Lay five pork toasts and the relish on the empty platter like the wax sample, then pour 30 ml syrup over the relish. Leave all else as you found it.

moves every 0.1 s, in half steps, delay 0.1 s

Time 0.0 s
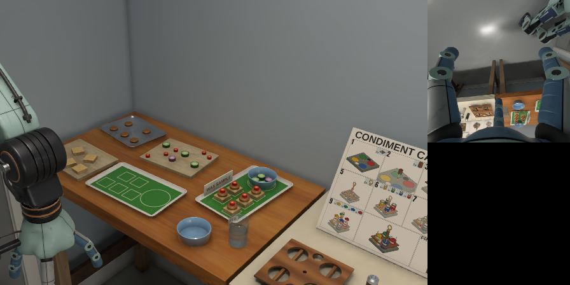C528 R436656407500600500478500598142t500418647i571541647m429541647e377548454

hold
B502500503
B508501512
B516503525
B525505537
B532507548
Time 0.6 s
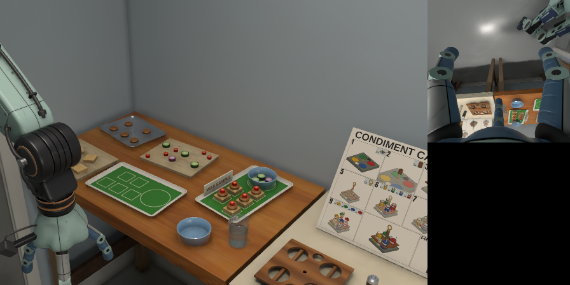C528 R443655413500600500473500596142t500418647i571541647m429541647e381548457

B538508558
B543509566
B547510571
B549511574
B550512577
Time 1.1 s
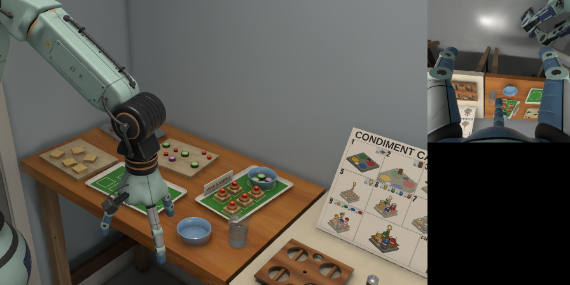C528 R473656447500600500451500587142t500418647i571541647m429541647e402548473

B550512577
B548511575
B546510571
B541509564
B536508554
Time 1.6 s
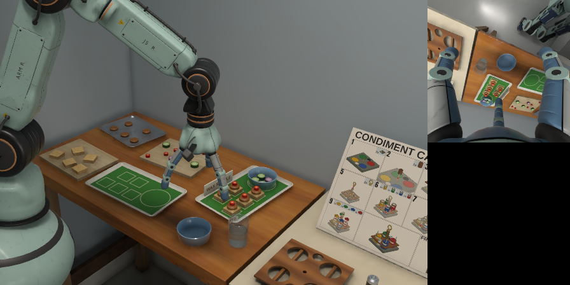C528 R498656495500600500429500570142t500418647i571541647m429541647e422548501

B530506545
B523504535
B514503523
B506501511
hold
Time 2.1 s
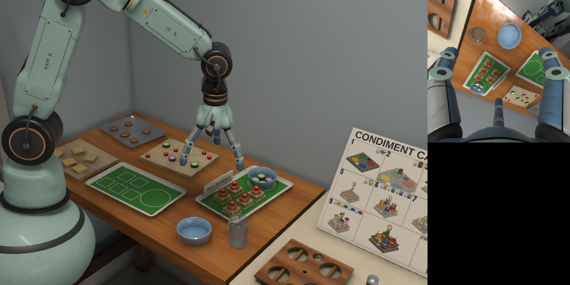C528 R504656521500600500420500560142t500418647i571541647m429541647e429548518

hold
hold
hold
hold
R500510498e500510500
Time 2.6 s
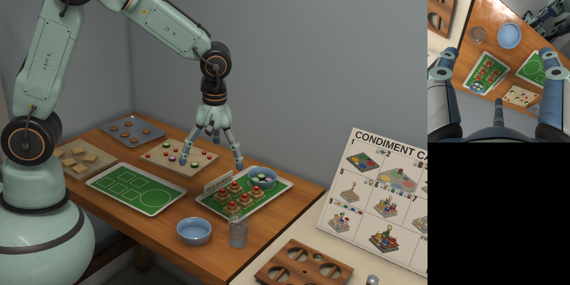C528 R504656520500600500420500560142t500418647i571541647m429541647e429548518

R498526498e498528502
R498538498e496544502
R500538498e496546502
R500530500e496538502
R502516504e496522500
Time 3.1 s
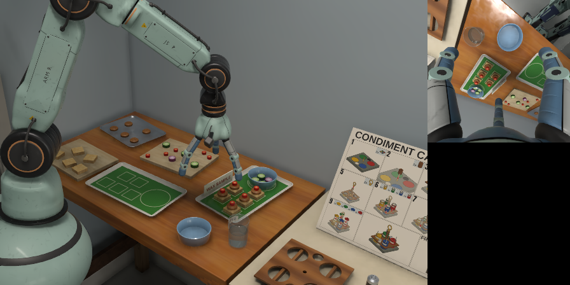C528 R504664520500600500420500560142t500418647i571541647m429541647e429556518

hold
hold
hold
hold
R498502502t500501500i499500500m501500500
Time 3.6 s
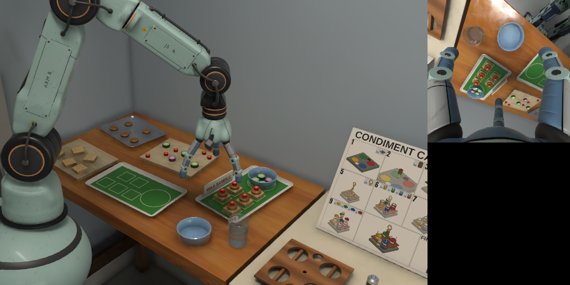C528 R504665520500600500420500560142t500418647i571541647m429541647e429559519

R485504510t500512500i490494500m510494500
R468508521
R444512540500498500500t500510499i491495499m509495499
R427516554500496500500t500507499i491495499m509495499
R416520559t500506500i490495500m510495500
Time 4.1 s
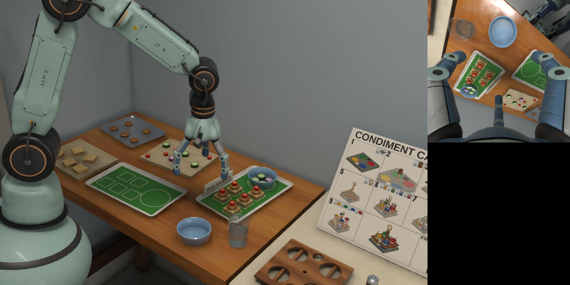C528 R495667527500600500419500559121t500431647i559534647m441534647e424557520

R412520562500496500500t500505500i490494500m510494500
R412520562t500506500i489494500m511494500
R412520564502496502500t500507500i490494500m510494500
R412522564502494502500t500508500i490494500m510494500
R412522564t500509500i490494500m510494500
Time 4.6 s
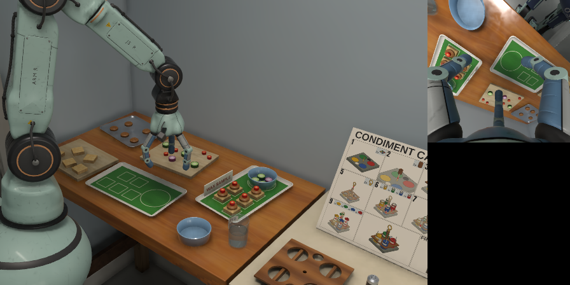C528 R469673545501600499417501556088t500443647i542525647m458525647e408554519

R412520564502496502500t500509500i490494500m510494500
R410520564500494502500t500509500i496497500m504497500
R410520564500494502500t500511500i496497500m504497500
R410522566502494502500t500512500i497498500m503498500
R410522566502494504500t500502500i495497499m505497499
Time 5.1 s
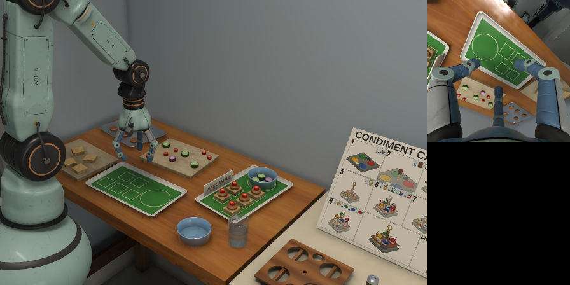C528 R447678560501600499415502552065t500457647i534519647m466519647e405553517

R410520566502496504500t500510498i483491495m517491495
R410520564502496502500t500504499i495498499m504498499
R410522564502494502500t500513497i488494496m512494496
R412522566502494502500t500499501i508505502m492505502
R410522566500494504500
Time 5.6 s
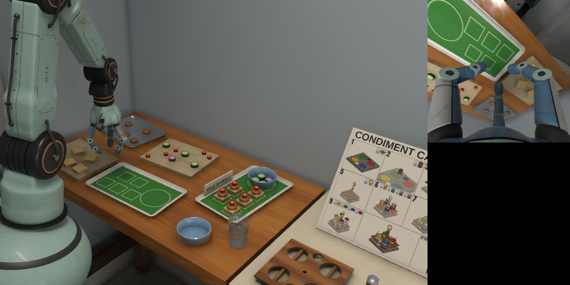C528 R423684577501600499412501548038t500469645i521513644m478513644e407554522

R408520566500496504500m491505503
R408522566502496502500i504502501
R410522566502496502500
R410522566500496502500
R412522566500496502500
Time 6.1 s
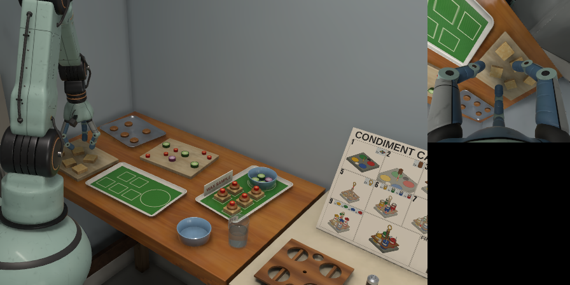C528 R398689595501600499410501544055t500464646i531518646m469518647e405559539

R412524566502496502500
R414526563502496502500
R420526559
R440526544500498502500
R463524528
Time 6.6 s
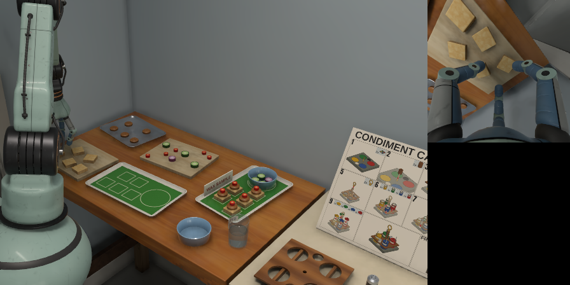C528 R376696611501600499409501541056t500464646i531518646m469518647e396567556

R483514514
hold
hold
hold
R502514496
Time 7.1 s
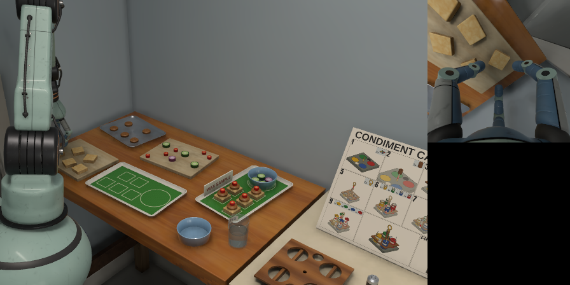C528 R372698613500600500409500541056t500464646i531518646m469518647e393570560

R501528494
R501540492500498502500
R501546492
R501538494
R502528498
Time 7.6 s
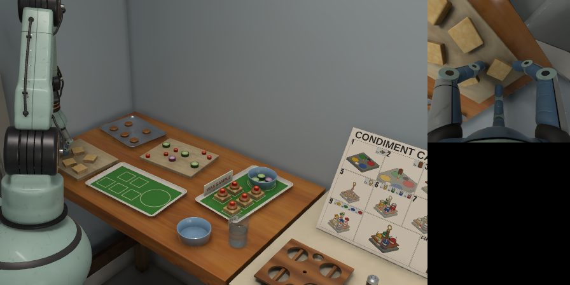C528 R372707611499600499408500540056t500464646i531518646m469518647e393573564

R500514500
hold
Rm499500501
Ri501500501
Rt500504501i497498501m503498501
R500502498
R500500498t500505500i496498500m504498500
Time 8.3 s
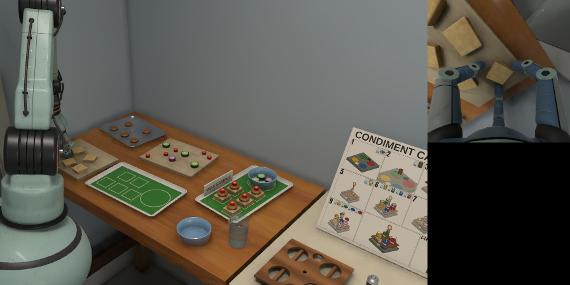C528 R372709611499600500408499540055t500464647i531518646m470517646e392575566

R500500500t500506500i495497500m505497500
Rt500506500i495497500m505497500
Rt500506500i495497500m505497500
Rt500506500i499500500m501500500
Rt500503499i497498499m503498499
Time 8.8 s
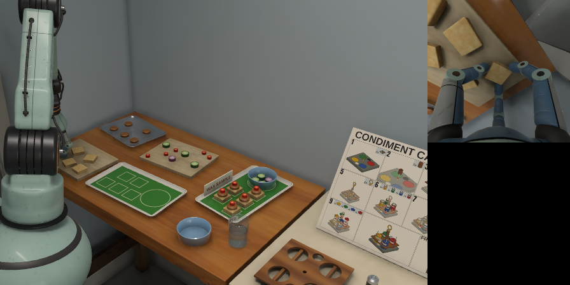C528 R372709611499600500408499540042t500473647i526514647m474515647e392575566

Rt500505498i492495497m508495497
Rt500507497i487493495m513493495
R502498500t500508497i487493495m513493495
R502484498m512494495
R507470493502502500500i488495495
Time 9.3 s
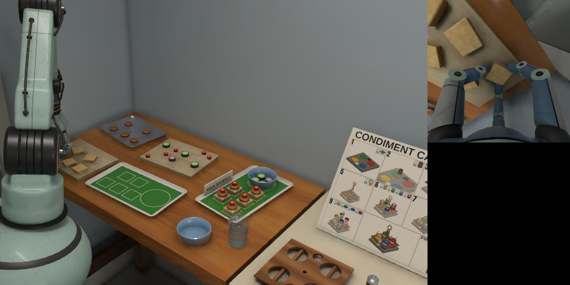C528 R373708611499600500408500540037t500476646i524513647m476513646e392574566

R530466479502504500500m512495496
R556472462500506500500
R575480448498510500500
R582488441498512498500
R586496439500512498500
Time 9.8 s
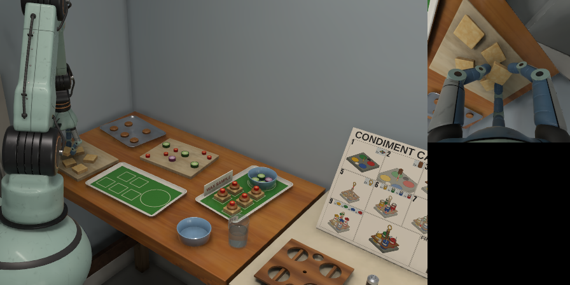C528 R386701602499600500411499546037t500476646i524513646m476513646e399567556

R586498441500512500500
R586500439498514500500
R584502441498514498500
R582506443500512498500
R575508448500508498500
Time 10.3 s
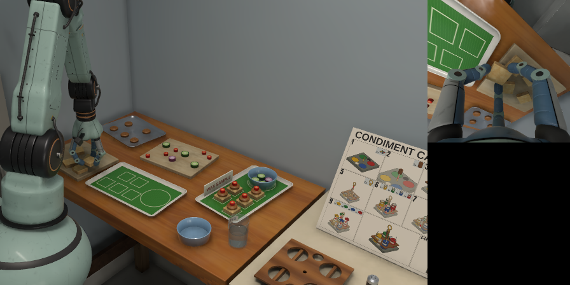C528 R409701586499600500417499556037t500476646i524513646m476513646e409562545

R556512460498506498500
R536514476
R519510488
R506504497500500498500
Rt500507497m513496496
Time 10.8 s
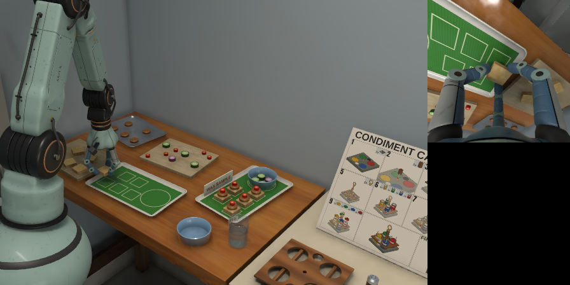C528 R420704578499600500419499559037t500476646i524513646m476513646e414562543

hold
R500502500
R501516492
R503532486500502500500
R503536490
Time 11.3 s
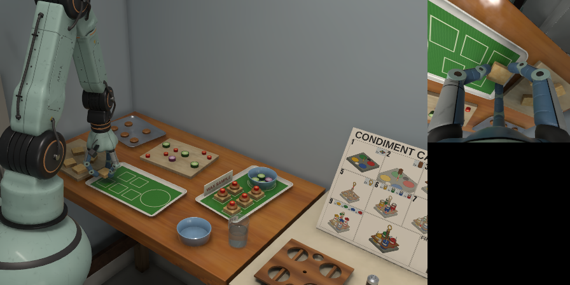C528 R420706577500600500419500559037t500476646i524513646m476514647e414562544

R500530496
R500518498i487496495m512495495
hold
hold
hold
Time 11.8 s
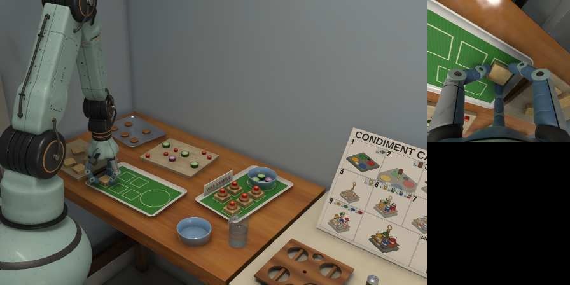C528 R420711576500600500420500560037t500477646i524514646m476514646e416566550

Rt500504498i491497497m509496497
Rt500501499i497499499m503499499
Rt500499500i501500500m499501500
Rt500497500i503502500m497502500
Rt500495500i504503500m496503500
Rt500491500i506504500m493504500
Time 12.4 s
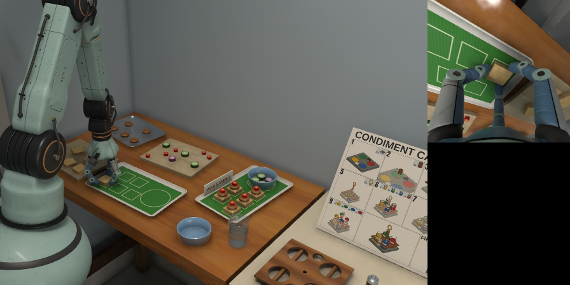C528 R420711576500600500420500560040t500475646i526515646m475515646e416566550

Rt500492501i507504501m493504501
Ri507504501m493503501
R500498500
R500486500
R498468502i500499500m500499500
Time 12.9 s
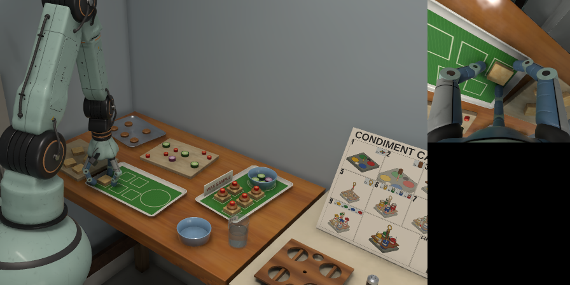C528 R420711576500600500420500560058t500466647i533519647m467519647e416566549

R488446505500504500500i497498500m503498500
R477432512500506500500i496498500
R453442527500510500500m503499500
R430460542500512500500
R421482549500512500500
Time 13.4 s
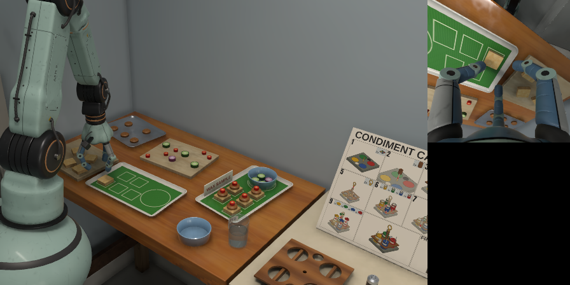C528 R415698579500600500423500564055t500465647i531518647m469518647e410559537

R424500544498510502500
R443510532500508502500
R464514522
R481510510500502502500
hold
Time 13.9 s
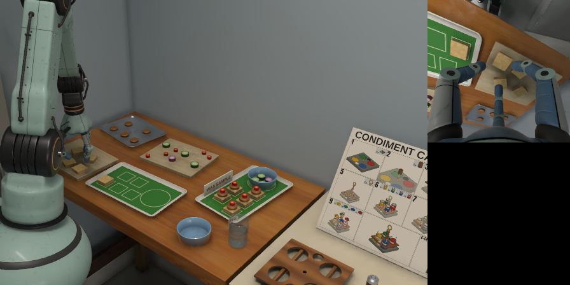C528 R398697589501600500428500570054t500465647i530518647m470518647e405561544

hold
hold
R500514500t500499500i501500500m499500500
R502530500
R502540500500498500500t500499500
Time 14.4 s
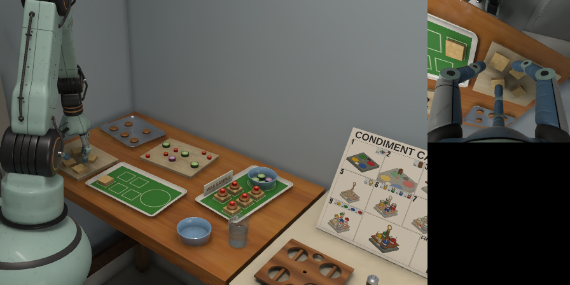C528 R397698589500600500428500570054t500465647i530518647m470518647e405561545

R500542500
R500538500
R500526500
R500514498
hold
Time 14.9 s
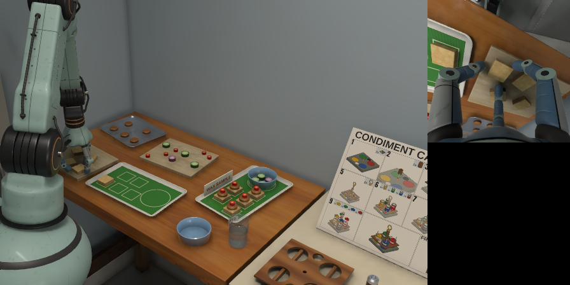C528 R398708589500600500428500569056t500464647i531518647m469518647e405566554

R500500500
hold
Rt500505500i495498500m505498500
hold
Rt500505500i495497500m505498500
Rt500505500i495497500m505497500
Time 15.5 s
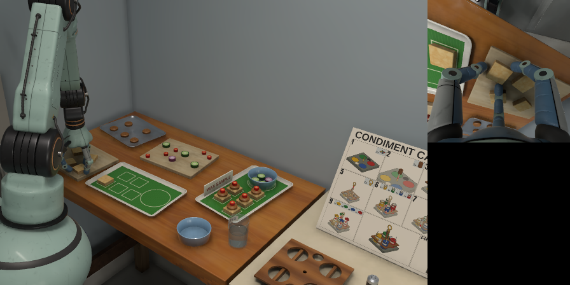C528 R397709589500600500428500569048t500469647i527516647m472516647e405567554

Rt500505500i496497500m504497500
Rt500505500i499500500m500499500
Rt500501500i498499499m502499499
Rt500503499i493496498m507496498
Rt500506497i489494496m512494496
Rt500509496i487493495m513493495
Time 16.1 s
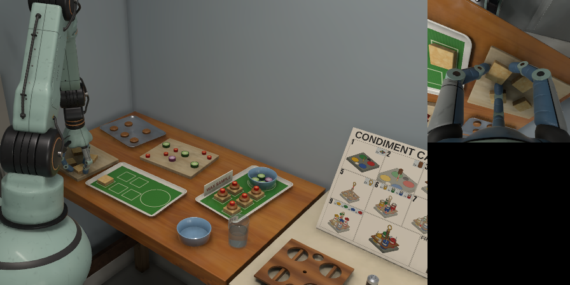C528 R397709589500600500428500569040t500473647i525514647m475514647e405567554

R500498500t500508497
R500486500
R506472497
R525464485500498500500
R545464471500494500500m511495496
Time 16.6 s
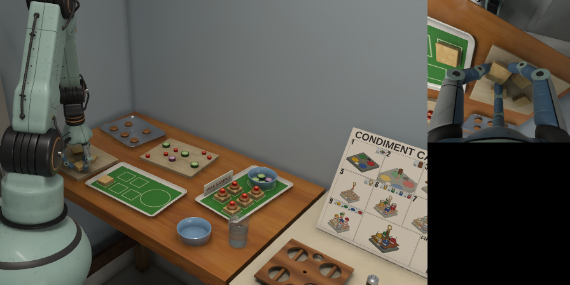C528 R399705588500600500428500569038t500474646i524513646m476513646e405565551

R564474461500492500500
R578486454500492500500
R583494449500490500500
R583500449498490498500
R580504453498492498500
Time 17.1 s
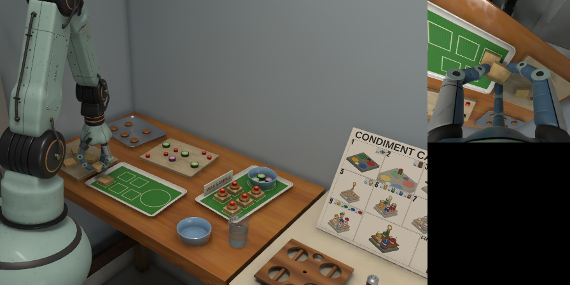C528 R418700577499600501422499563038t500474646i524513646m476514646e411560539

R570508458500494498500
R551512470500496498500
R534516480
R517512490498498498500
hold
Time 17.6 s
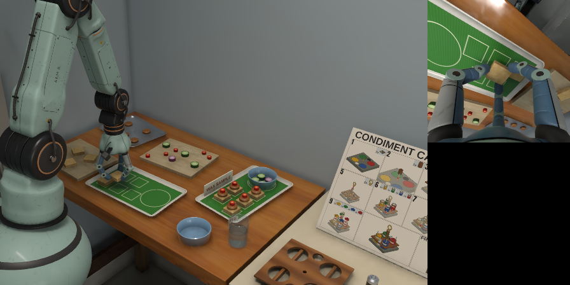C528 R432703568499600500420499560038t500474646i524513646m476514646e416560537

hold
hold
R498510500
R496522500500498500500
R498532500
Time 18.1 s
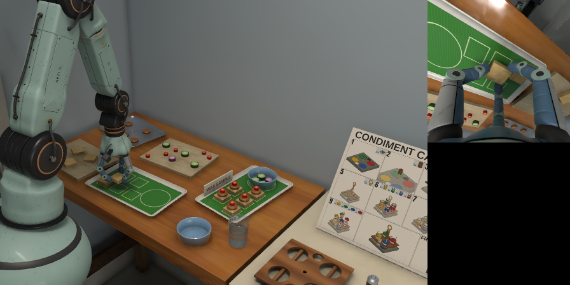C528 R432704568500600500419500559038t500474646i524513646m476514646e417561538

R498534500500498500500
R498528500
R500520500
hold
hold
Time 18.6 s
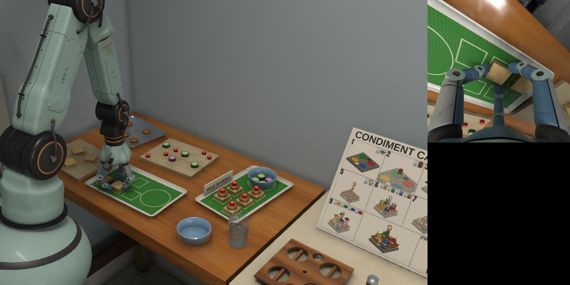C528 R431711568500600500419500558038t500474646i524513646m476514646e421565546

hold
Rt500506498i491496497m508496497
Rt500502499i497499499m503499499
Rt500499500i501501500m499501500
R500502500t500497500i503501500m497501500
Rt500495500i504502500m496502500
Rt500493500i505503500m495503500
Ri505504500m495504500
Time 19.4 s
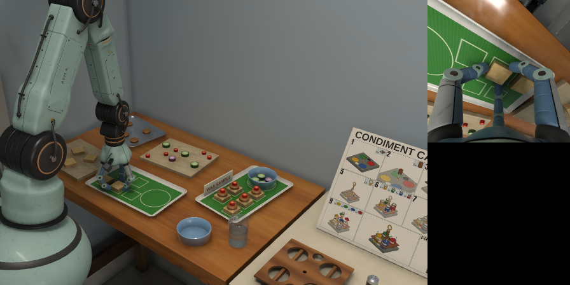C528 R432711568500600500419500558045t500470646i527515646m473515646e421565546

Rm495503501
R500498500i504503501m496503501
R500484500i502501501m498501501
R496466502t500503500i495497499m505497499
R485446510500506500500t500507498i489494497m510494497
